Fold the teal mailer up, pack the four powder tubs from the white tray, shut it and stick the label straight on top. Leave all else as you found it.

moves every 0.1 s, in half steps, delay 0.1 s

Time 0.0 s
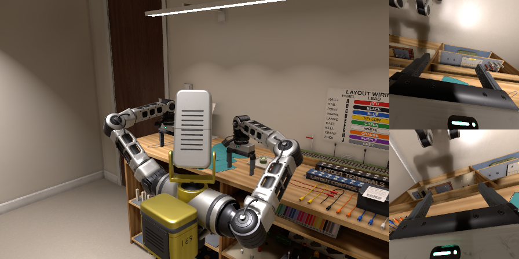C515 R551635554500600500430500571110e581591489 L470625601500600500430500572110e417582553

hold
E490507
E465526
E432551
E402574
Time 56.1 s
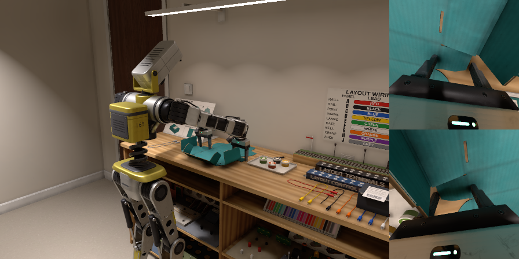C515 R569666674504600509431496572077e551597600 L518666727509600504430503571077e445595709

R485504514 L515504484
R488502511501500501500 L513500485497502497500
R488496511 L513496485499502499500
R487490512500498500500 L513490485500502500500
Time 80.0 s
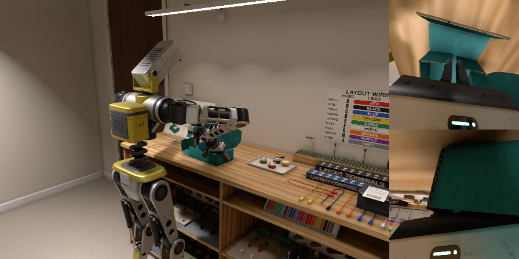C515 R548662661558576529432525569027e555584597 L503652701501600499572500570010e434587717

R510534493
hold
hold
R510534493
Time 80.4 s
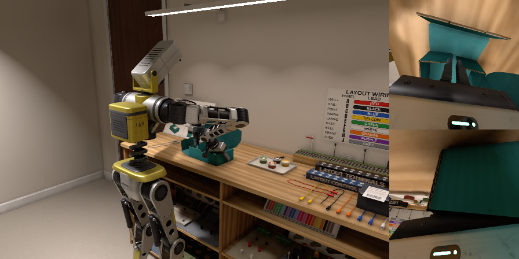C515 R548662661557577528432525569027e555584597 L503652701501600499572500570010e434587717

R510538493
hold
hold
hold
R511526495
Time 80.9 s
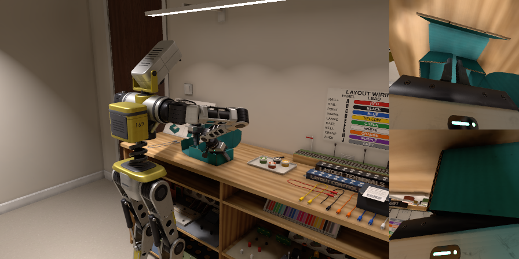C515 R547662661557578528432525569027e555585597 L503652701501600499572500570010e434587717

R510514496
R509504497
R507496499503502494490
R508496500503502494490
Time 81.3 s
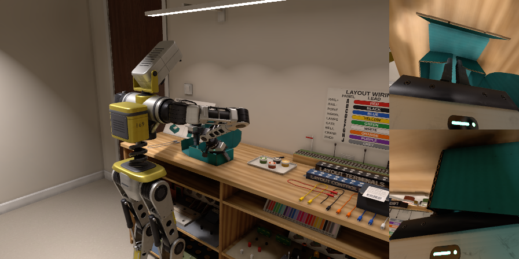C515 R548662661557578527433525570023e555584596 L503652701500600499572500570010e434587718

R506498500503500494490
hold
hold
hold
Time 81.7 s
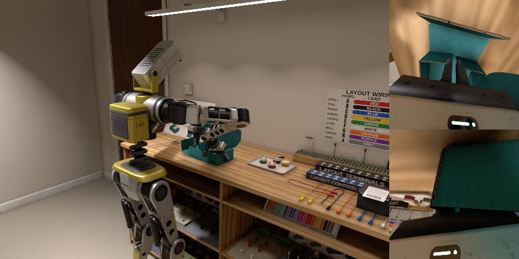C515 R548661661556578529432523569020e556584595 L503652701500600499572500570010e434587718

R506504500497502494490
hold
hold
hold
R506510500e494502520
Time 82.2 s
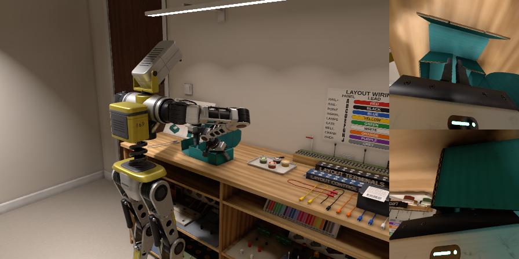C515 R548661661556578530432523569019e556584595 L503652701500600499572500570010e434587718

R507518499
R507522499
R507526499
R509530497
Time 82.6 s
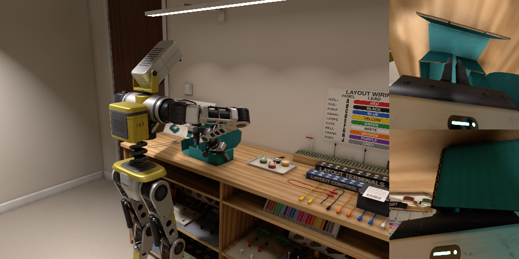C515 R548662661555578530431522569020e556584595 L503652701501600500572500570010e434587717

R509534497
hold
R509534497
hold
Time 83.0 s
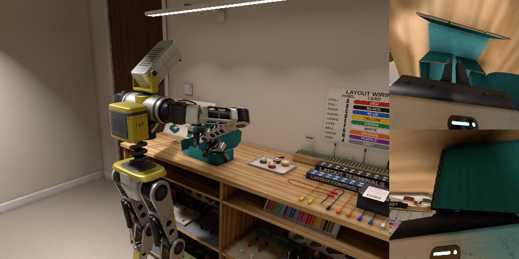C515 R548662661556577530432522569020e556584595 L503652701501600500572500570010e434587717

hold
R513532499496500493510
R518532502496498493506 L496518498
L496508498
R518522505 L497492497497498503510
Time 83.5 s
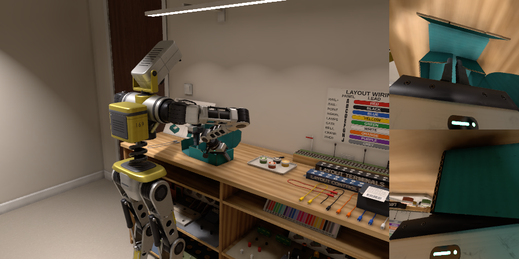C515 R548663661555578530431524568026e556584595 L503652701501600500572500570010e434587718

R512508508 L502472496493486501500
R508494509502502496500 L504452499492472497514
R504488507510502507500 L501446501492466497500
R498486504516502520500e510488464 L497450503490464495508
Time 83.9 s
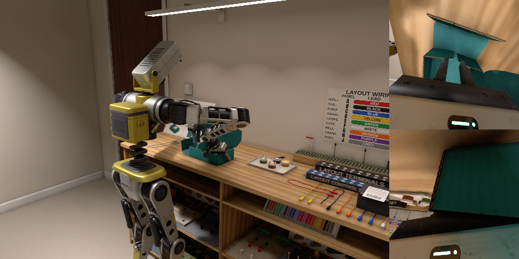C515 R549662662556578529431524568026e556583594 L503645701502600495561503579027e431584719

R493492501519502529497e511486454 L497462503490464495500
R493498504517500530500 L496476507490464495507
R493502504509500522500 L496488507490464495500
R494502503503500509484 L497494506490464495508
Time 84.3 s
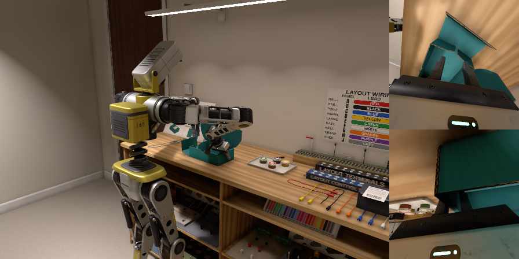C515 R548660662542583537429504571023e558582587 L502638701506599490541507591042e428583721

L497496506490464495500
L497496506490464495507e474498508
L497496506492464494500
R500502500500500500497 L496496507492464494507
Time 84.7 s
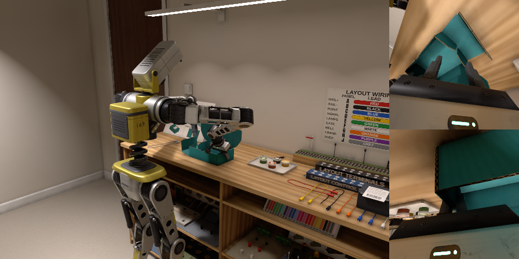C515 R548660663538584538429500571009e558581586 L502636703514598485512513598057e422583723

L496498507490466495500
L495498510490466495508
L495498510490464495500
L494498508490464495507
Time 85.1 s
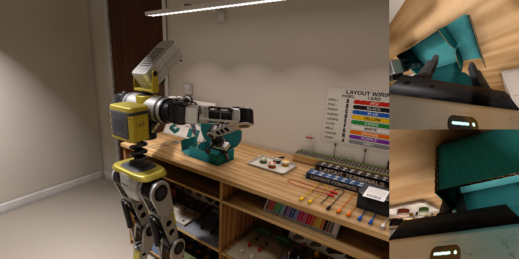C515 R548660663538584539429500571009e558582585 L501635705522596484487520597072e416585724

L494500508490464495500
L495500510490464495507
L495500510492464494500
L495500510492466494508
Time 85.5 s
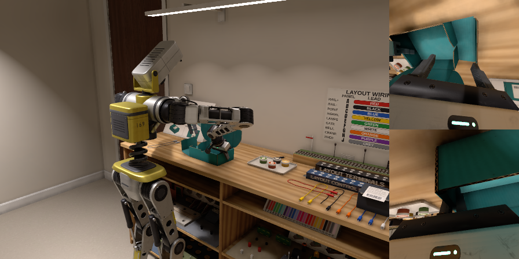C515 R548660663538584539429500571009e558582585 L499635706530594484462527588086e410586724

L495502510490466495500
L495504510490464495507
L495504510489466494500e476502501
L495504510489470491503e470502500
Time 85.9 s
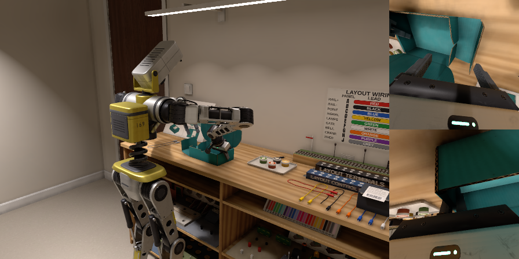C515 R548660663538584539429500571009e558582585 L499635708537592486444534575101e407588724

L491508511485480484500
L488514514478492477503
L487520515476498471500
L488524511476498471503
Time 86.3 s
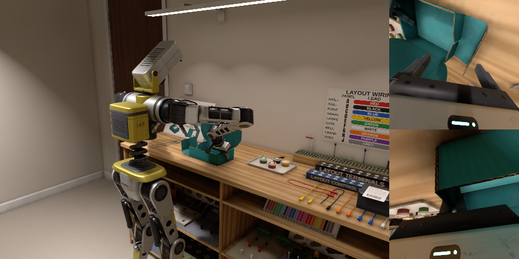C515 R547660663538584539429500571009e558581585 L496637711552583480439552560107e394592723

L491524508476498471500
L496528507477498469500
L503550500476498471500
L512568489477498475500
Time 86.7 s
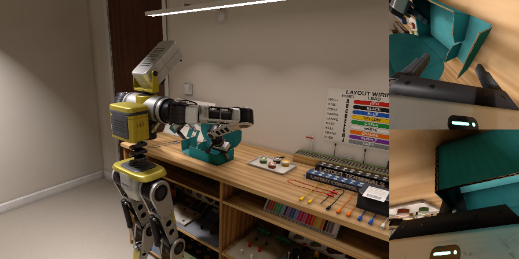C515 R547660663538584539429500571009e558582585 L495643713569565468452574548110e386600719

L526550473486500485500
L535520464495500494500
L525502474
L509500489
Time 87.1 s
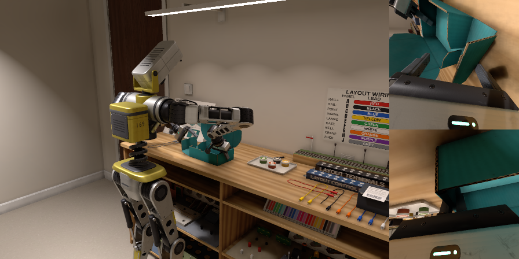C515 R547660663538584539429500571009e558581585 L500652708575555462460582540110e389606716

L501500499
hold
L500500500
L501492499e500488506
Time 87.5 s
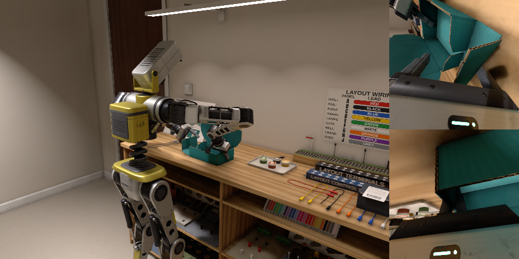C515 R547660663538584539429500571009e558582585 L501652707575555462460582540110e390607716

L504484496501500501500
L509478492
L512476489
L516474485
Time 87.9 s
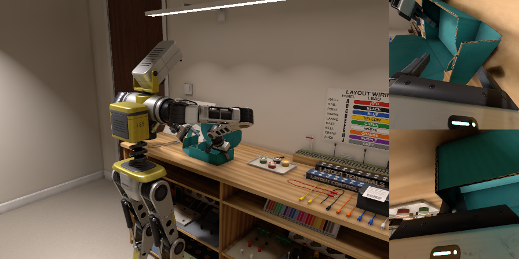C515 R547660663538584539429500571009e558581585 L502648705574556463459582540110e391604718

L519476482
L521482478500500500500
L521490478501500501500
L520496481503500503500
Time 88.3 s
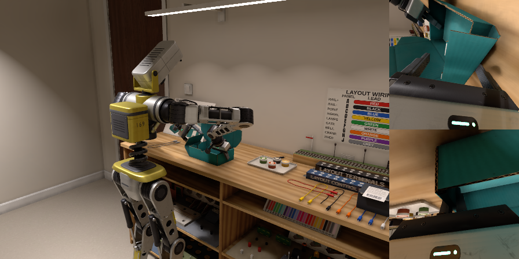C515 R548660663538584539429500571009e558581585 L506644702574556463458581541110e393603719

L519502482503500503492
L515512484505500506500
L512518486507500507479
L506522495507500507500
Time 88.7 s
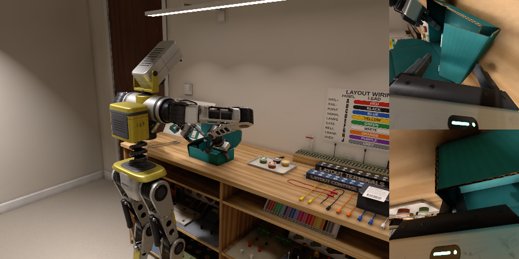C515 R548660663538584538429500571009e558581585 L509646698571562466455577545085e399602720

L498520504507500507481
L493520507508500509500
L494518505511500509484
L496518504515500513500
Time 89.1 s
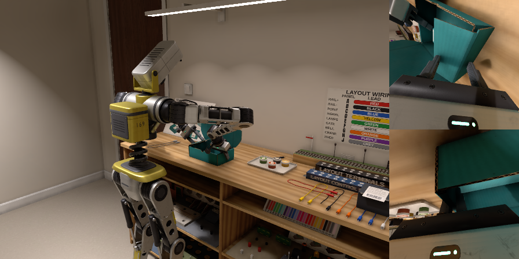C515 R548660663538584538429500571009e558581585 L508650699567568470450571550050e400601720

L499518501519500520491
L499514501522500523500
L499514501523500522494e537478507
L499514501523498519496
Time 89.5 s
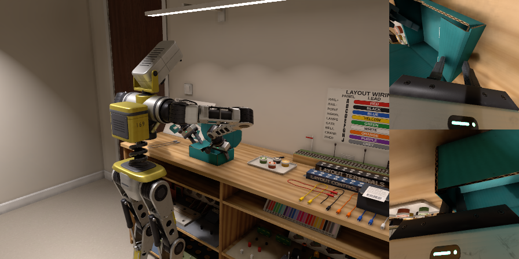C515 R548660663538584538429500571009e558581586 L508652700556581482440554559036e407597722

L500512500523498519496
L499514501525498518495
L501516499526496514497
L500518500526496514500
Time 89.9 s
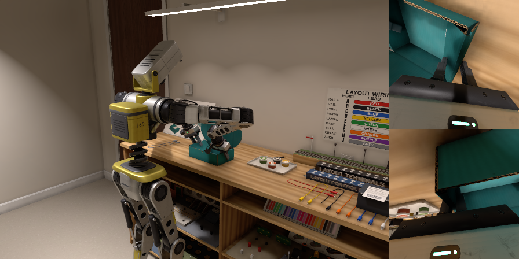C515 R548660663538584538429500571009e558582586 L508655700545589499433534566032e415595721

L501518499526498514500
L501518499527498511500
L500518500528496509500
L500518500528498509500
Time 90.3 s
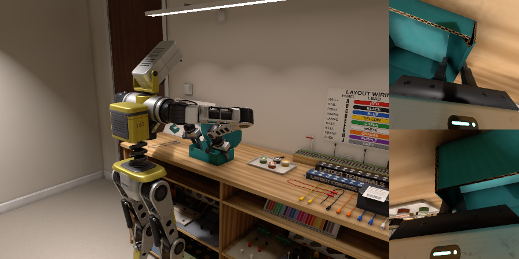C515 R548660663538584538429500571009e558582585 L508658699538591518430515570031e423596719

L500514503527498508500
L497508506524498502500
L493502507518500499487
L491498508511500498500
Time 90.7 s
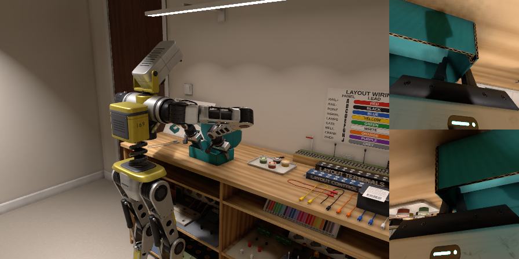C515 R547660663538584539429500571009e558582586 L507660700535587534429501571026e427597718

L491494508506500497500e496490504
hold
L498496504
hold
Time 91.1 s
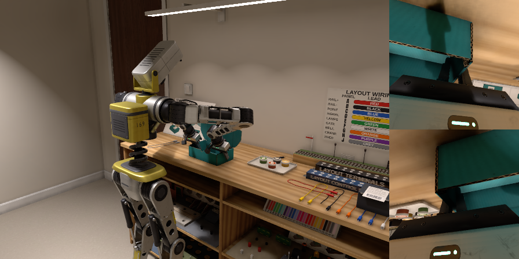C515 R547660663538584539429499570009e558582586 L506659701537586536429500571018e427596718

L498498504501500501482
hold
R506502497
hold
hold
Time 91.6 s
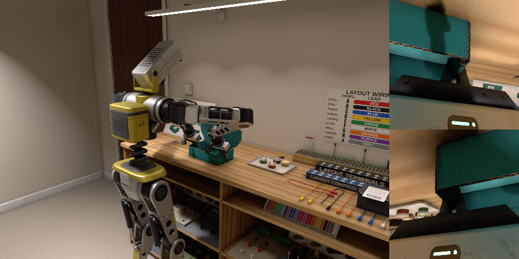C515 R547660663538584539429499570009e558582585 L506659701536586537429500571010e427595718

hold
hold
hold
L501500499499500499500
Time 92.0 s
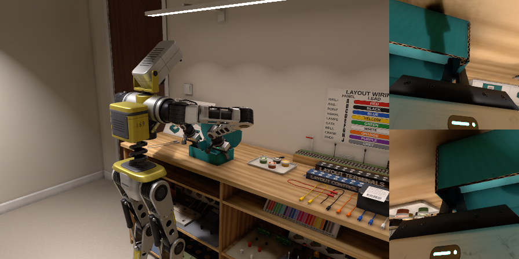C515 R547660663538584539429499571009e558581585 L506659701536586537429499571009e427595718

hold
hold
hold
hold
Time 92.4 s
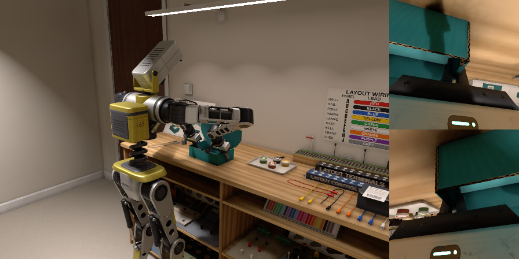C515 R547660663538584539429499571009e558581585 L506659701536586537429499571008e427596718

hold
L504502504510500502510
L507506513521498505516
L506510519532500508500
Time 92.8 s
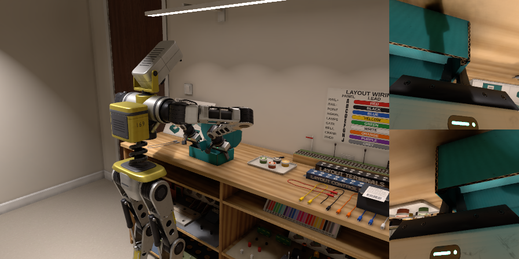C515 R547660663538584539429499571009e558581585 L507659701535585539429497571019e428596718

L504512519535502511487
L501512513527502511500
L498510507514500509500
L500512506
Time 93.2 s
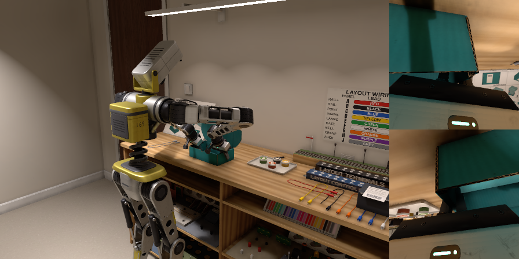C515 R548660663538584538430500571009e558581586 L508660704531577556431477569020e435597714

hold
L500518506
L498526507
L497532506
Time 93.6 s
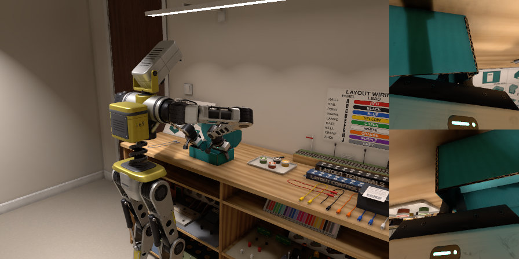C515 R548660663538584538430500571009e558581586 L508661704531577556432477569020e435597714

L496536507
L496540507
L496540507
hold
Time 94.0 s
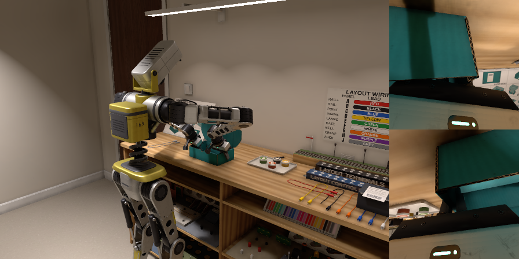C515 R548660663538584538430500571009e558581586 L508661704532576556432478569020e435597714

hold
L503504503500500500500
hold
L503502503503500503490
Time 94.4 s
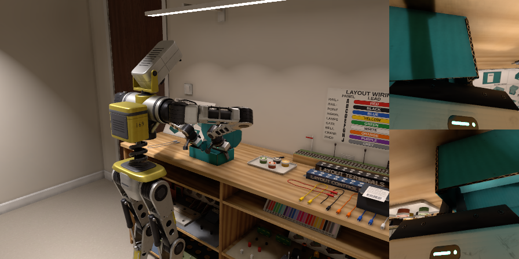C515 R548660663538584538430500571009e558582585 L508661704533577555432480570019e434598715

hold
hold
hold
L500500500500500500500
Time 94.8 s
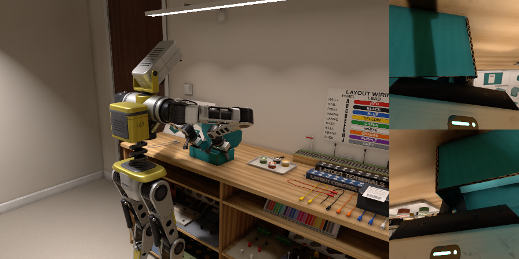C515 R548660663538584538430500571009e558581586 L508661704534577554432481571018e434597715

hold
L499502501503500503494
L500504503
L500500500500500500500
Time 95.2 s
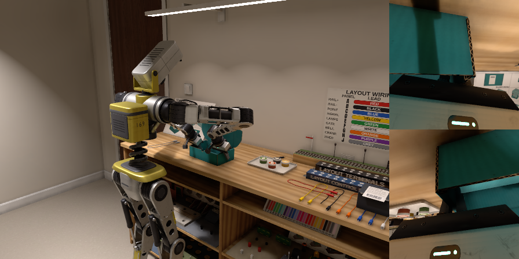C515 R548660663538584538430500571009e558581585 L509660704536578552432483572016e432597715

hold
hold
hold
hold
L500502500503500503510
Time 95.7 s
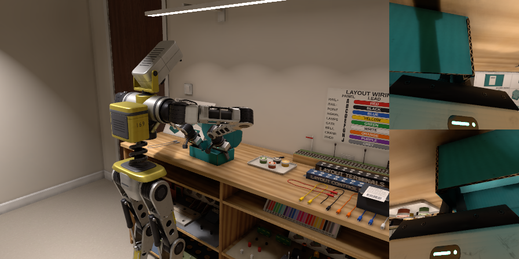C515 R548660663538584538430500571009e558581585 L509660704537578551432485572015e432597716

hold
hold
L500500503
hold
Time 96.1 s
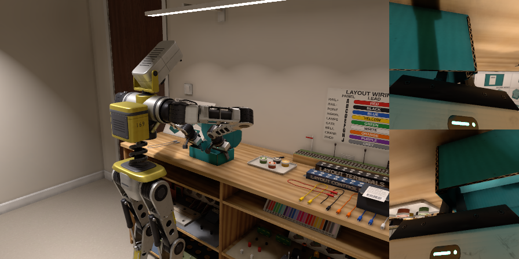C515 R548660663538584538430500571009e558581586 L509660704536578552432484572025e432597715

hold
hold
L491530508508496506500
L484556515515494513500
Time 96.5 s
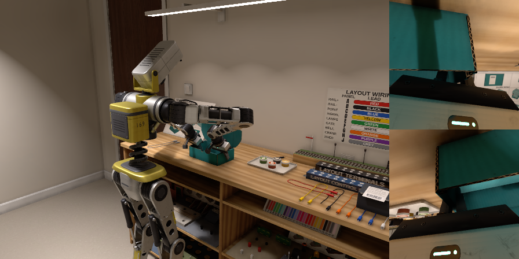C515 R548660663538584538430500571009e558581586 L508661705534577554432481571025e433598715

L483562514511496512500
L483568511
L483568514
R503504503500500500500 L503504503500500500500
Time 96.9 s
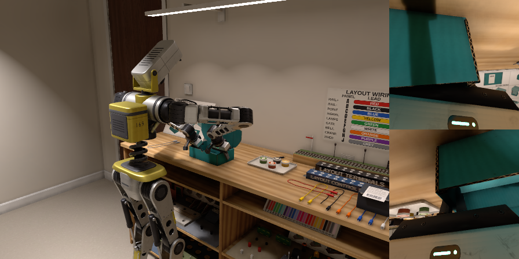C515 R548660663539584538430500571009e558582586 L508663704531578554433478571026e434599714

hold
hold
hold
L500506503
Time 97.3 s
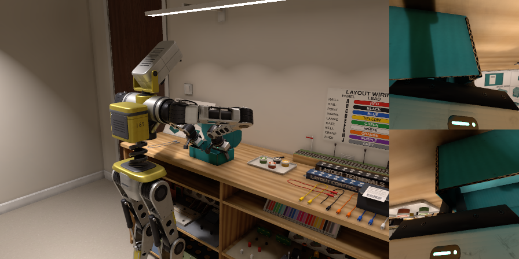C515 R548661663539584538430500571009e558582586 L509662705531578554433478571025e434599714

L499506501503500497487
L497506503
L497506503
R501504501
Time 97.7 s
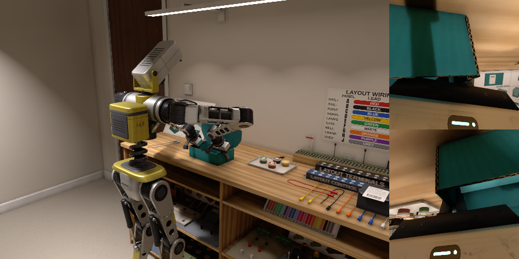C515 R548660663539584538430500571009e558582586 L509662705533578553433480571019e433599714

hold
L496506504
L496506504506500503490
hold
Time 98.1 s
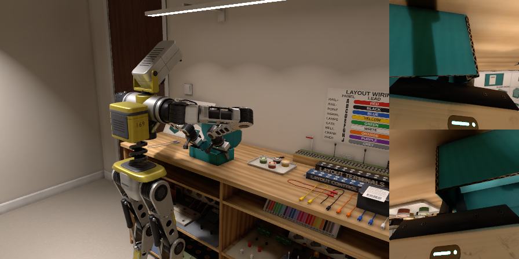C515 R548661663539584538430500571009e558582586 L509662705533578553433480571018e433599715

hold
hold
hold
L497512506
L496518507
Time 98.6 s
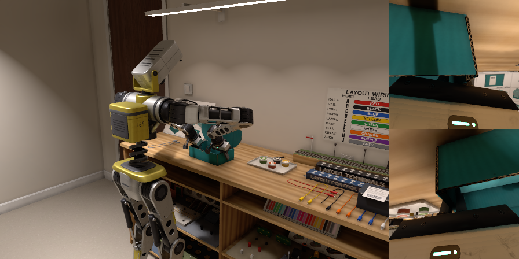C515 R548661663539584538430500571009e558582586 L509662705534579552433481572018e433599715

L496524507
L494530508
L494534508
L493538510
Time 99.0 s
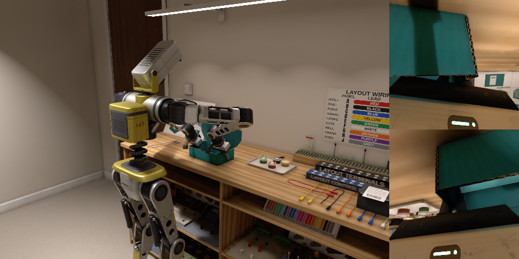C515 R548661663539584538430500571009e558582586 L509662705534579552433481572017e432599715

hold
hold
L493538510508498506500
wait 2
L493540510508498506510
L491540511508498506503
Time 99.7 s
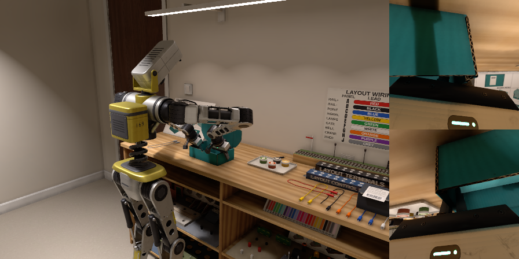C515 R548661663539584538430500571009e558582586 L509662705534579552433482572018e432599715

L491536511
L491536514
hold
L490536515
hold
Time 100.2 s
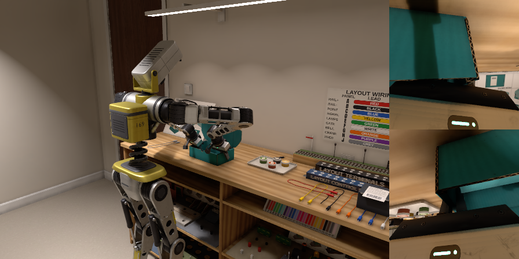C515 R548660663539584538430500571009e558582586 L509663705533579551434480572022e433599714

hold
R504504499 L488528517508496500494e500506497
R506506497 L487520518
R509506495 L485518519
R510506493 L485516519
L484514521
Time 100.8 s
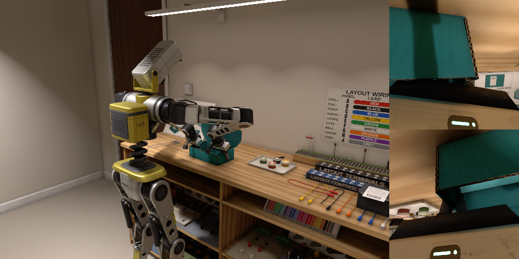C515 R548660663538584539430500571009e558582586 L508662705532579551434480572020e433598715

L484514521508498500495
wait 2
L485522522
L484528523
L484534523
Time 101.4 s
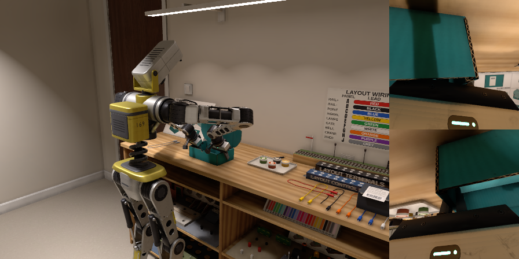C515 R547660663538584539429499571009e558582586 L508662705532579551433480572019e433598715

L482540525
hold
L482540525
hold
